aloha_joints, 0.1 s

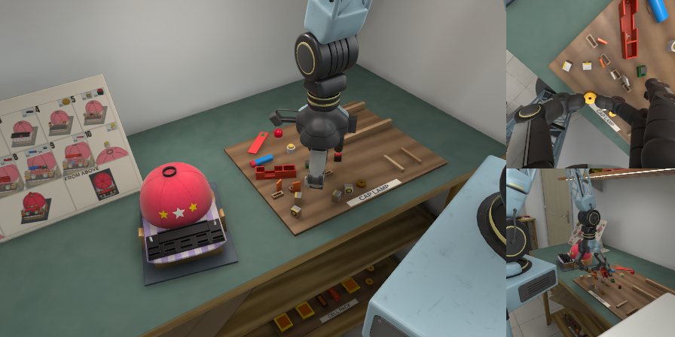R joints 0 22 -9 142 11 16 42, 450 -54 90, 0 -1 -100, 50 -87 0, 14, tips 0 -21 158, 30 102 173, 0 17 161, -30 106 171. Torso joints 553. Camera 76 481 656, 56 -52 -64, -71 -70 -6
[-0.003, 0.390, -0.150, 2.480, 0.186, 0.283, 0.737, 0.09, 0.000, -0.021, 0.158, 0.030, 0.102, 0.173, 0.000, 0.017, 0.161, -0.030, 0.106, 0.171, 0.553]

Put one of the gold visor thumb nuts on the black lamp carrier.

[-0.068, 0.393, -0.040, 2.422, 0.042, 0.334, 1.087, 0.00, 0.000, -0.015, 0.155, 0.030, 0.098, 0.175, 0.000, 0.006, 0.156, -0.030, 0.100, 0.174, 0.553]
